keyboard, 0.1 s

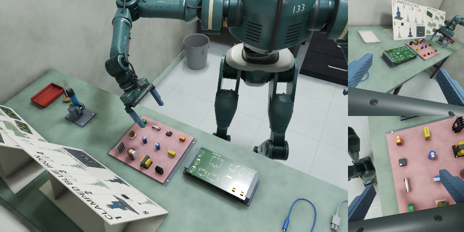R -137 675 626, 43 87 -26, -51 0 -86, 110. L 457 523 465, -95 24 -18, -20 -10 97, 110. Base. Camera 1562, -6 74 67, 100 8 0

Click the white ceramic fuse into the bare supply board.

R> a1 f1 w1
